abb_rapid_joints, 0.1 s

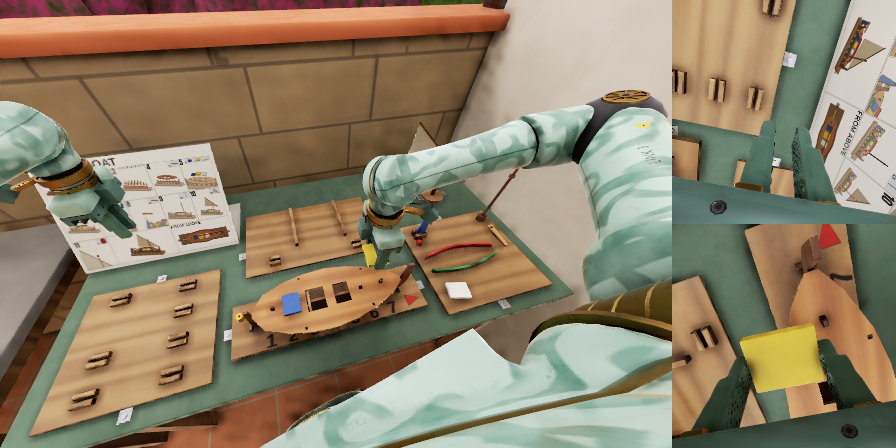R joints 102 57 -112 129 108 -90 23, 364 -234 134, 1 -1 -100, -97 23 -1, 57. L joints 92 31 -82 64 122 -115 -29, 601 253 200, 0 0 -100, 99 -16 0, 16. Torso joints 345. Base. Head -24 49. Camera 135 -32 567, 60 -27 -75, -41 -91 0
T_ROB_R: MoveAbsJ [102.3,57.1,-111.7,129.4,107.5,-89.7,22.8], vmax, fine, tool0;
T_ROB_R: g_MoveTo 57.0;
T_ROB_L: MoveAbsJ [91.8,31.4,-81.6,63.8,121.6,-114.8,-29.5], vmax, fine, tool0;
T_ROB_L: g_MoveTo 16.0;
Set_torso [345.2];
Set_base [0.0,0.0,0.0];
Set_head [-24.1,48.7];

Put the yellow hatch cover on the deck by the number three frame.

T_ROB_R: MoveAbsJ [101.4,46.8,-111.0,128.9,107.6,-88.8,30.6], vmax, fine, tool0;
T_ROB_R: g_MoveTo 47.0;
Set_base [0.0,0.1,0.0];
